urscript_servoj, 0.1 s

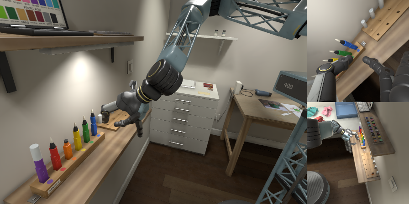R joints 47 71 58 120 43 -63 75, 779 -68 119, 63 -25 -73, -76 -40 -52, 27, tips 0 -27 176, 30 125 157, 0 24 178, -30 125 157. Torso joints 694. Base. Camera 643 451 443, -3 -91 -41, -100 0 7
servoj([0.8143, 1.2407, 1.0156, 2.0858, 0.7473, -1.0980, 1.3153])
rq_move(209)
set_thumb([0.000, -0.027, 0.176])
set_index([0.030, 0.125, 0.157])
set_middle([0.000, 0.024, 0.178])
set_ring([-0.030, 0.125, 0.157])
set_torso([0.694])
set_base([0.000, 0.000, 0.0000])

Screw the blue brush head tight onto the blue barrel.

servoj([0.8205, 1.2089, 1.0724, 1.9599, 1.0326, -0.9675, 1.0592])
set_thumb([0.000, -0.026, 0.176])
set_base([0.000, 0.000, 0.0003])
